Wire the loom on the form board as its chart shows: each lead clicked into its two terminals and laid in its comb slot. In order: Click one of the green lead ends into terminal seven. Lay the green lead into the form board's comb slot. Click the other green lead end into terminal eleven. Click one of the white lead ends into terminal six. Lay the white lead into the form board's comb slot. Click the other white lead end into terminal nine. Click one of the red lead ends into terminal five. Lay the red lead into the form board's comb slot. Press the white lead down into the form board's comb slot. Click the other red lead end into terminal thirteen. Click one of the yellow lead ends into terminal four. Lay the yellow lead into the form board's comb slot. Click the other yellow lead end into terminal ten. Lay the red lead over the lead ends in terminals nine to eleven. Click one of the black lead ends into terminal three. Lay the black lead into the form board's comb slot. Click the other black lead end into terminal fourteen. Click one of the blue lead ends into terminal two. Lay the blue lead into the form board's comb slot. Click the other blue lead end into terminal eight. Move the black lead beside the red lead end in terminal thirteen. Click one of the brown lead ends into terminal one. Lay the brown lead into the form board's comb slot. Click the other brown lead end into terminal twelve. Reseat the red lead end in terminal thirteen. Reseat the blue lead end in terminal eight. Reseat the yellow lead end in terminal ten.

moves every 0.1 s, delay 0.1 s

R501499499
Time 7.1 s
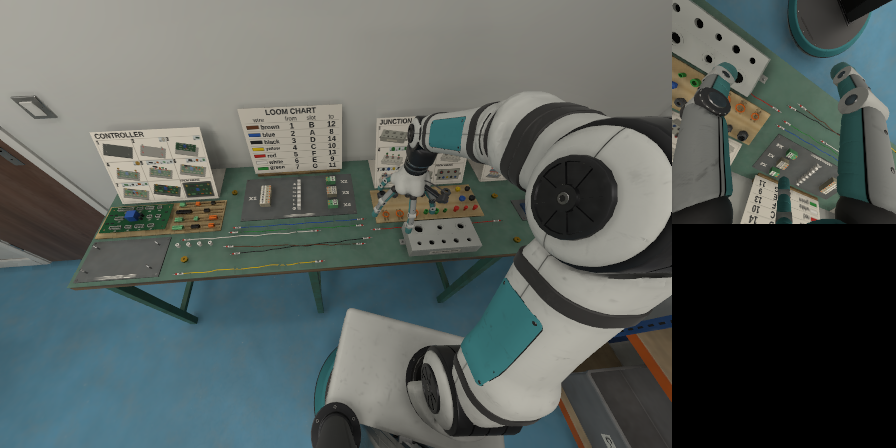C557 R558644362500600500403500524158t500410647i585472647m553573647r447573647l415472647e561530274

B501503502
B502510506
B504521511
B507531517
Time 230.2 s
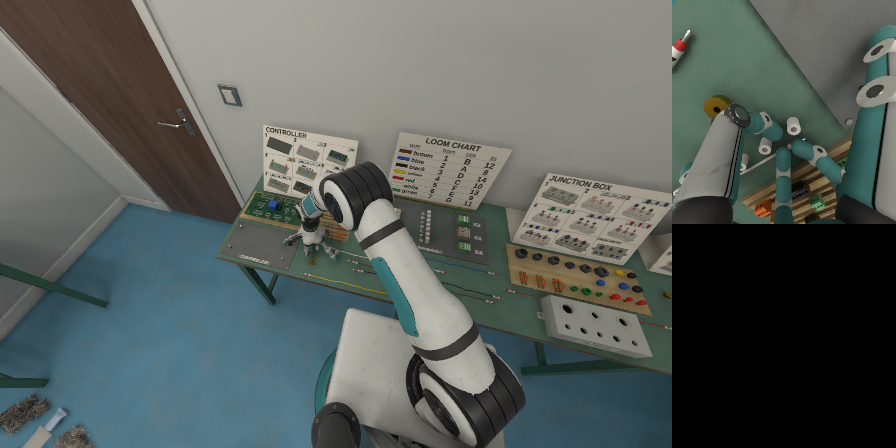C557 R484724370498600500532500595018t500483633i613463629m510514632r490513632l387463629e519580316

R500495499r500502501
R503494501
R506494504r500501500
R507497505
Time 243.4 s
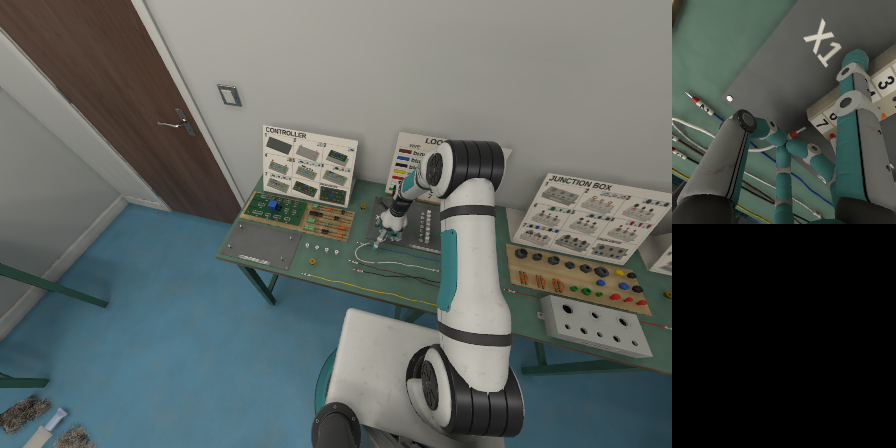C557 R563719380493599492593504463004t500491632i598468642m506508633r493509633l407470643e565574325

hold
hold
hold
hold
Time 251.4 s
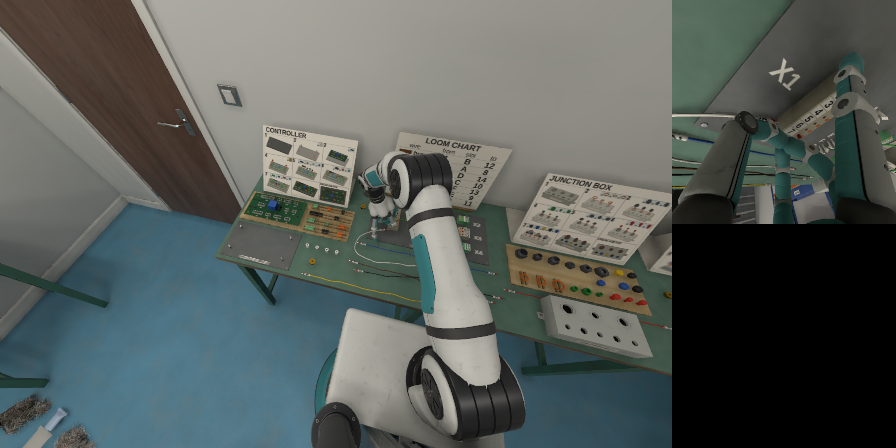C557 R563714391539591485584458466000t500494631i595469643m505504630r493507632l411471645e550585329

hold
R499493493502507505500t500503497i503499498m498499499r504498497l498500499
R496488488505514511500t500497500i510497493m501503501r501501499l489497494
R489489484509519516500t500492501i516495488m504508502r498505500l481494488
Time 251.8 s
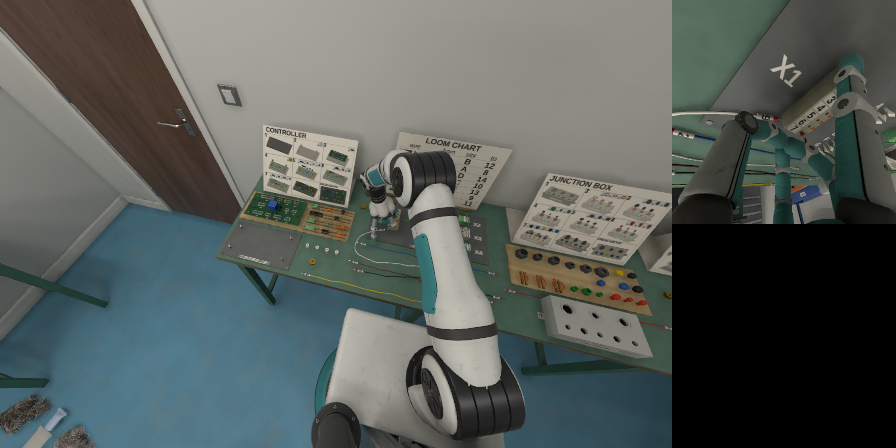C557 R562712389531594484583466456000t500493631i596469642m505505630r493507632l408470644e552580327

R482496481512522517500t500490501i514496490m505509502r497506500l483494488
R477500480514524517500i508498494l488496491
R477501481514523516500i505498496l492498493
R486500487509515510500i504498496
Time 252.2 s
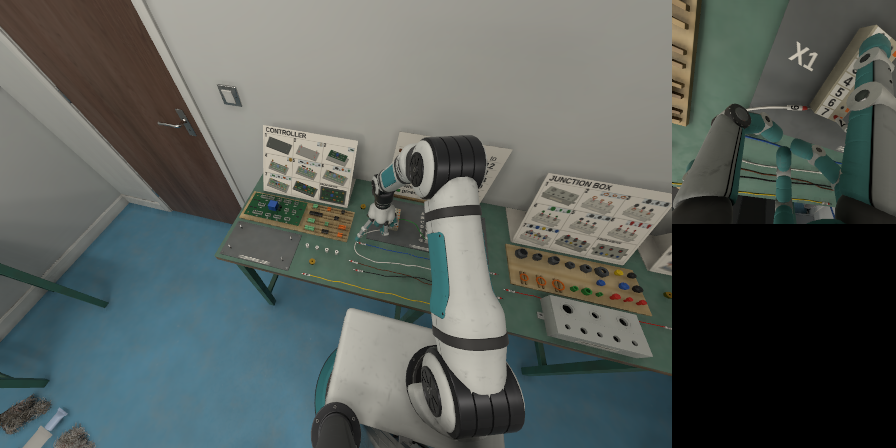C557 R552711382504600498568496427017t500483632i610465632m510513632r490513632l388464630e555567322

R496500495503506504500
R500500499l497499497
Ri501500499
hold
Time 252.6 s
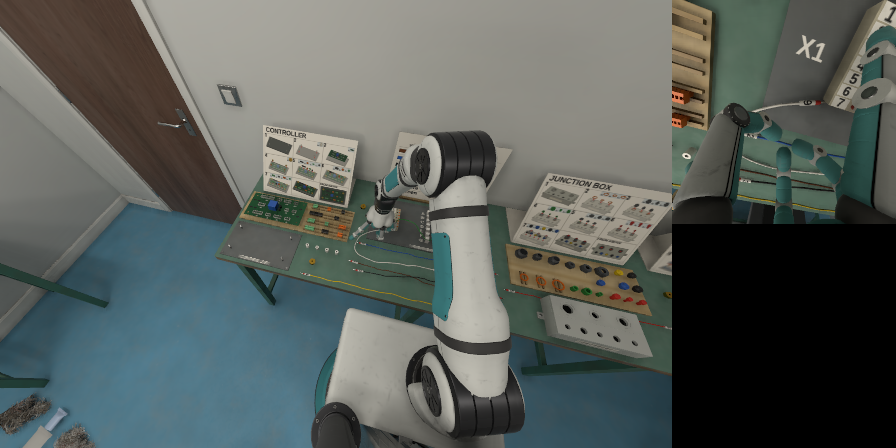C557 R551712381500600500564500423018t500483632i612463629m510514632r490513632l389464631e556566321

hold
Rl498499498
hold
hold
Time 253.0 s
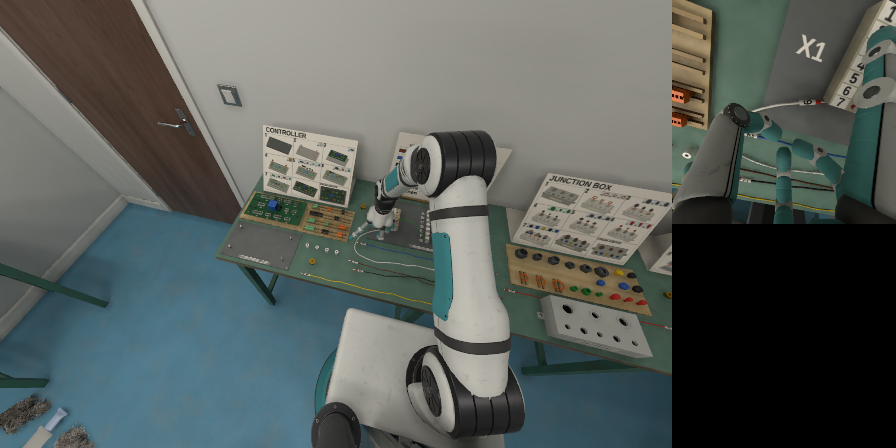C557 R551711381500600500564500423018t500483632i613463629m510514632r490513632l387464630e556566321

Rl500500499
R503501501500504500500
R507505505500511500500
R510508507500516500500l498499498
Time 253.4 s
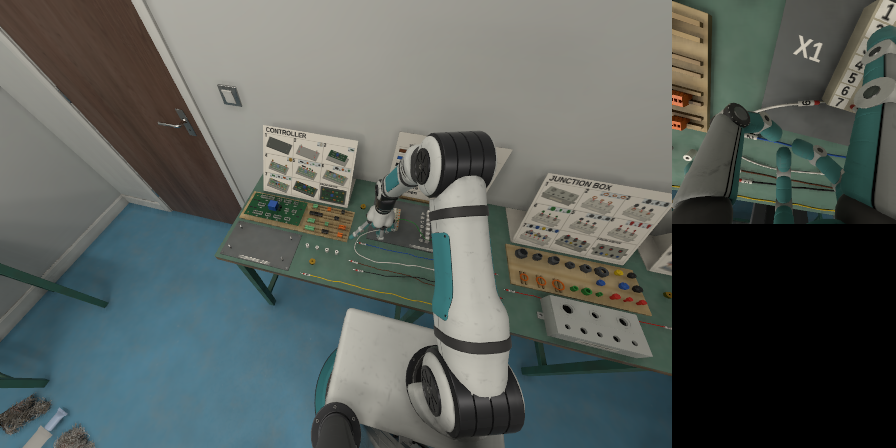C557 R552713382500600500558500419018t500483632i613463629m510514632r490513632l391465632e557568322

R511508508500518501500l498499498
R511508508500518501500
R511508508500518500500l496499496
R510508508500516500500l496499496
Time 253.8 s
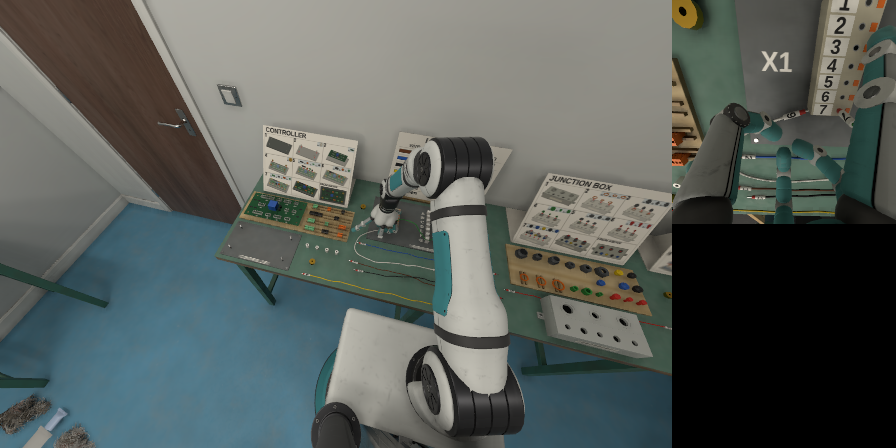C557 R557717386499600499531500405018t500483632i613463629m510514632r490513632l390465632e559572325

R508509506501513500500
R505510503501509500500l497499498
R502510501
R501508499500501500500
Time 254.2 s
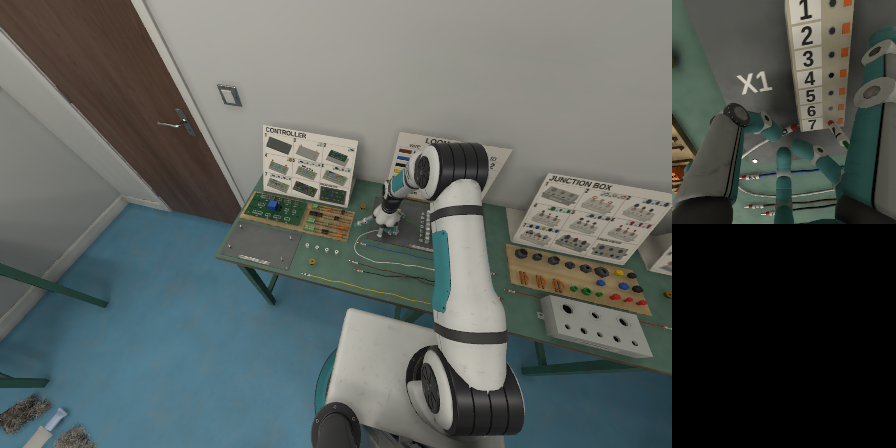C557 R558721388499600500521500402018t500483632i613463629m510514632r490513632l389464631e560577327

R501506498l498499498
R501503499
R501503499
R501502499
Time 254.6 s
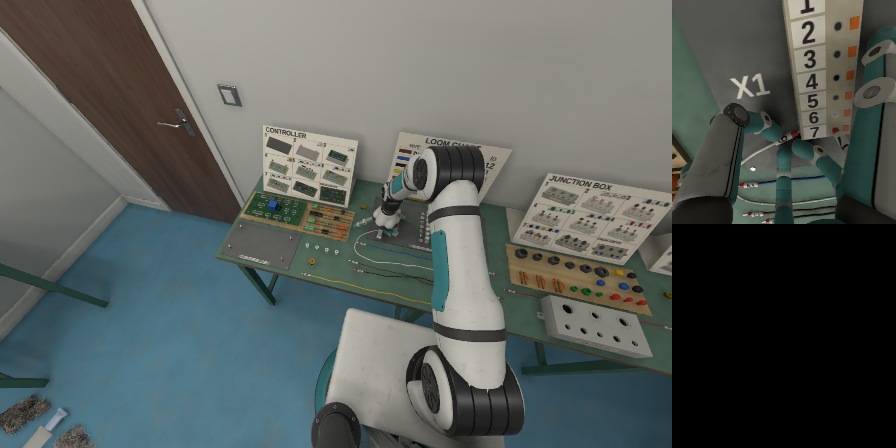C557 R558724388499600500521500402018t500483632i613463629m510514632r490513632l387463629e560578328

hold
Rt500500501m500500501
Rr500501501
hold
Rt500503500m498498500r502498500
Rt500505500m497496500r503496500
hold
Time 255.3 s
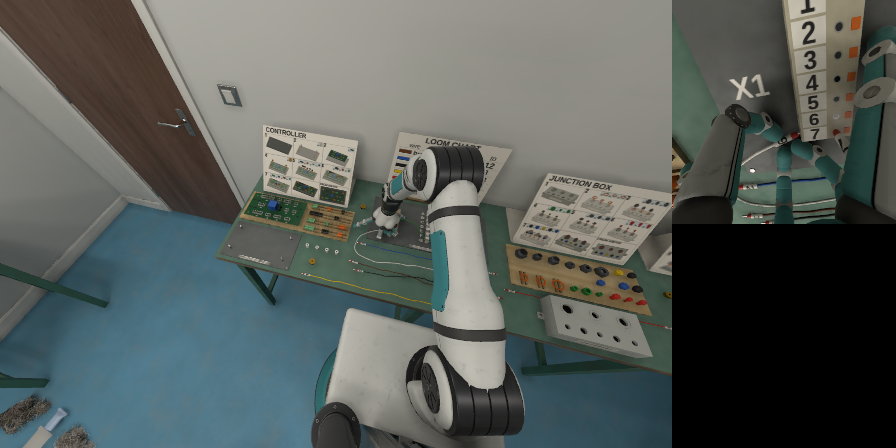C557 R559724388499600500521500402011t500487632i613463629m508511632r492511632l387463629e560579328

Rt500505500m497496500r503496500
Rt500505500m497496500r503496500
R500500499t500505500m497496500r503496500
Rt500499500m500501500r502498500
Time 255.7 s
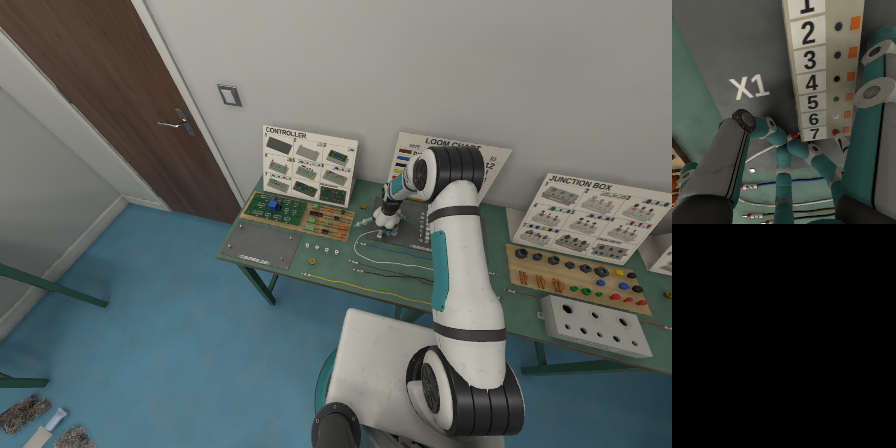C557 R558724388499600500521500402005t500491633i613463629m507509633r494508633l387463629e560579328

R500499499t500502498i499500501m498498498r501499498l502501502
R500496499t500504497i494502505m498497497r502498497l506502505
R501491499t500504497l506502505
R501488498i494502505m497497497l506502505
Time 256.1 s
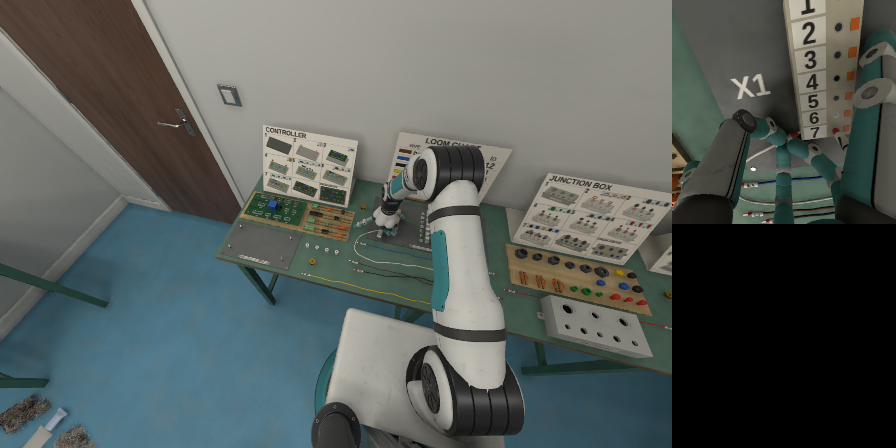C557 R558722388499600500521500402005t500491632i608465633m507509633r494508633l391465633e560577327

R501485498500497500500i494502505l506502505
R501480498500492501500i494502505l506502505
R502477497500484502500i494502504r503497497l506502504
R503476496500475503500i494502504l506502504
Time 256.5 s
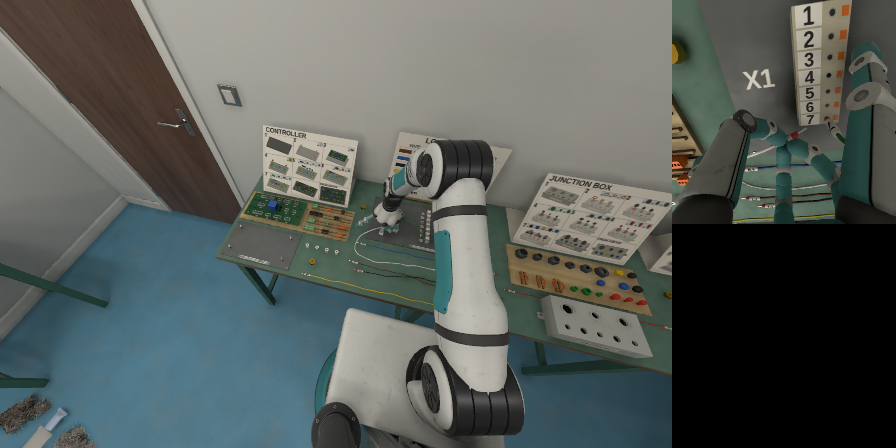C557 R559715388498600500533500406005t500491632i602467638m507509633r494508633l398467638e561572324

R504482494500469503500i495502503l505502503
R506492490499466503500i495502503l505502503
R507503486498466503500
R508510486498467504500i496501502l504501502
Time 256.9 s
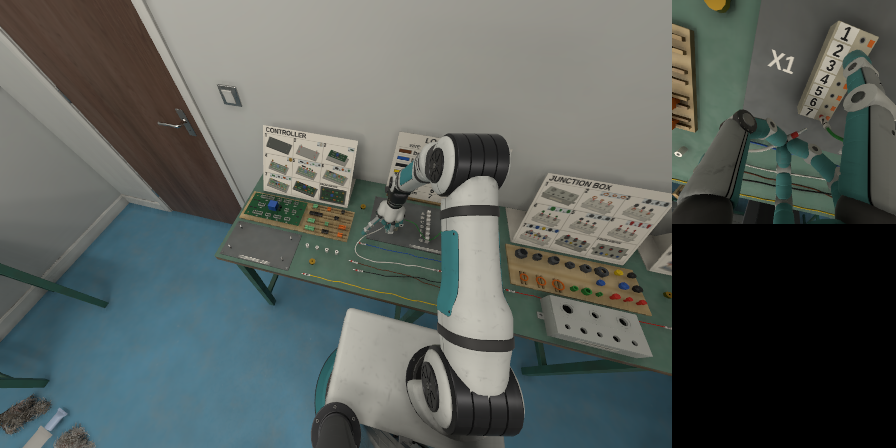C557 R561711384495600497573502432004t500491632i596469642m507509633r494508633l404469642e563568323

R507516488499471503500
R505520492499477502500
R503516494499485502500
R502509497498493501500
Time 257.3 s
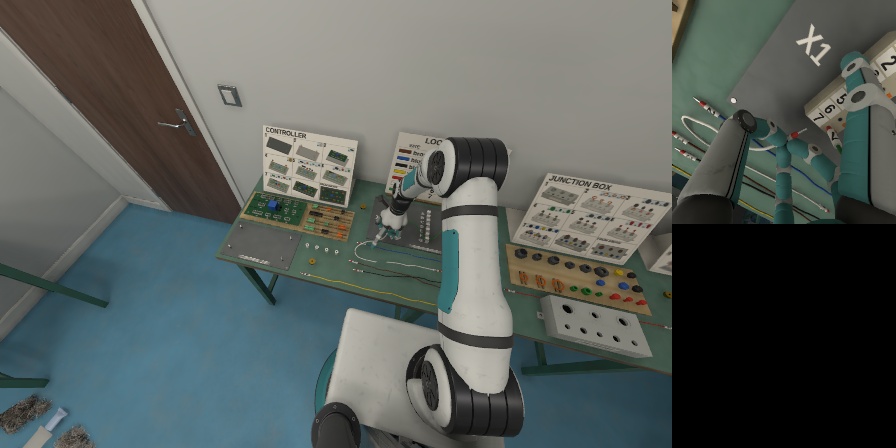C557 R563718380493599493592504461004t500491632i594469643m507509633r494508633l407470643e565573325

hold
R500499499500500500500
hold
R501499501t500504497i501500500m496495496r504495495l499500500
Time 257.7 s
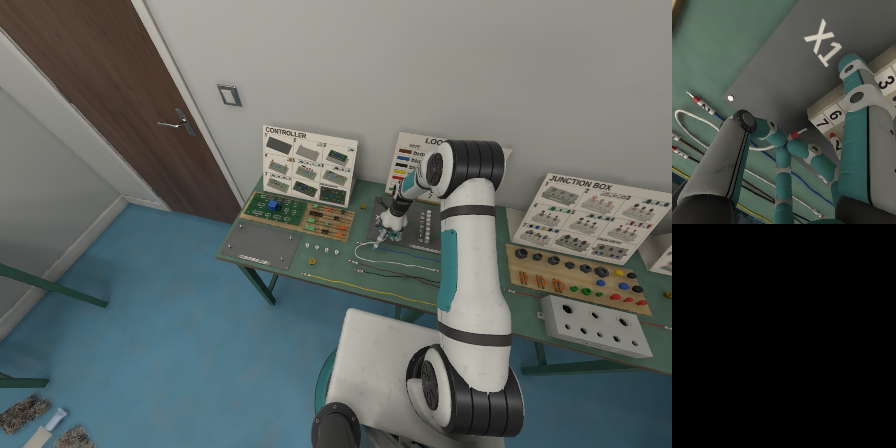C557 R563719380493599492593504462004t500491632i593469643m507509633r494508633l407470643e565574325

R502498505501500500500t500507495i499500500m495493494r505493493l501500500
R503498506i498501501l502501501
R502499505i497501502l503501502
R502499503500500499500t500507495i497501501r505493494l503501501
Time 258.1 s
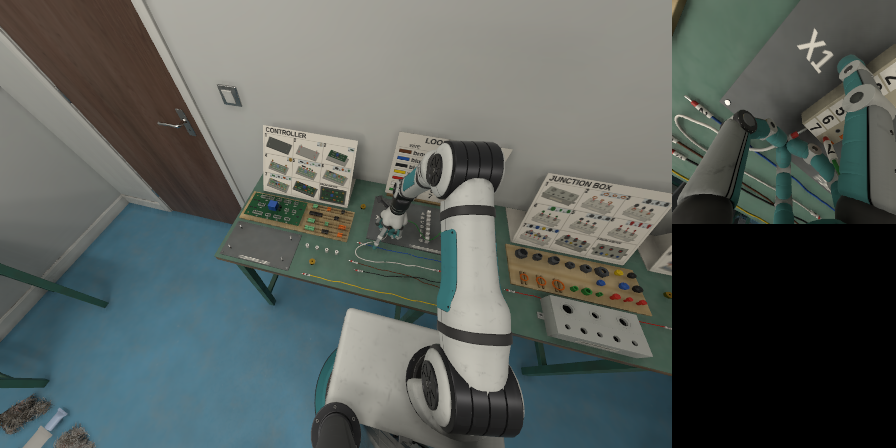C557 R563719383493599492593504463004t500492632i592470644m507509633r493508633l408470644e565575326

R502498502l503501501
R501496503498500495500
R499494505495500488500
R497493506494499482500
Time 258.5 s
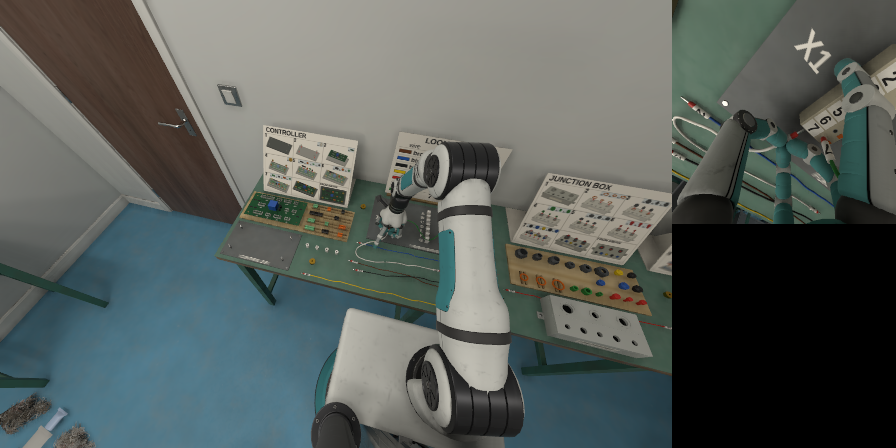C557 R563718384501599488593494463004t500492632i589471644m505509633r493508633l411471645e562576327

R496494507494499480500
R496495508494499480500
R496496509495499480500
R497496509497498483500
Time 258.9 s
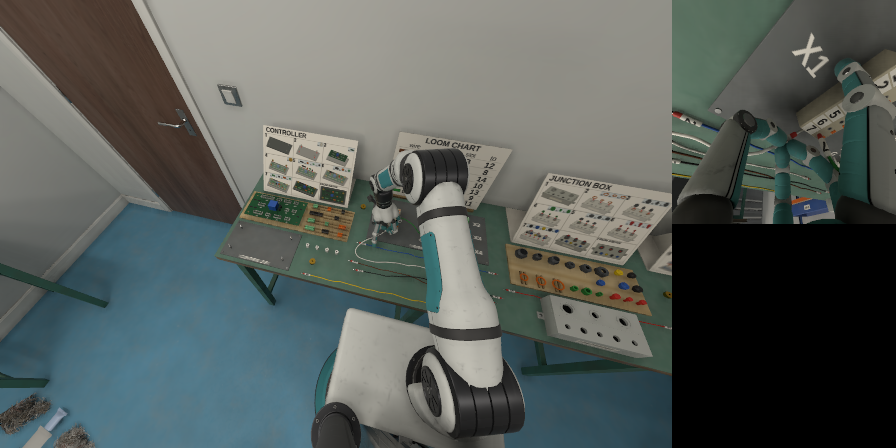C557 R562716386529593479587465465004t500491633i589471644m503511634r492507632l411471645e553583329

R499496506500498490500
R501496505502499496500
R502495504503499499500
R502495504503499499500
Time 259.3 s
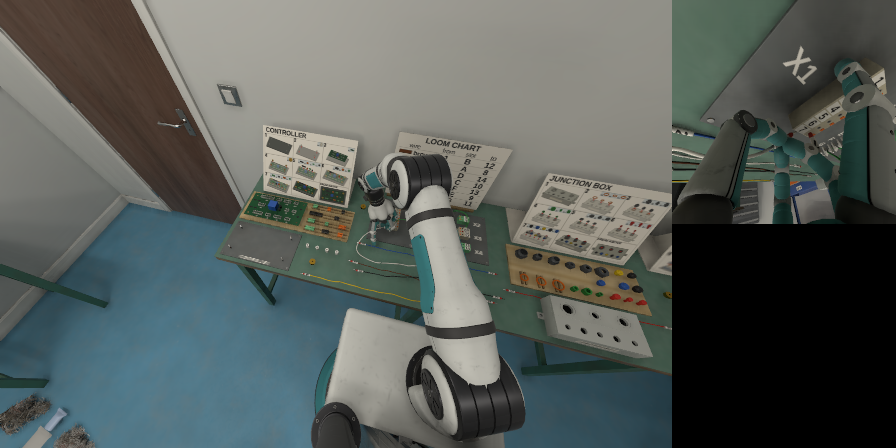C557 R562715388538591481584458466001t500491633i589471644m504504630r492507633l411471645e550585329

R502496504503499499500
R502497504
R502498504
R502499503501500500500
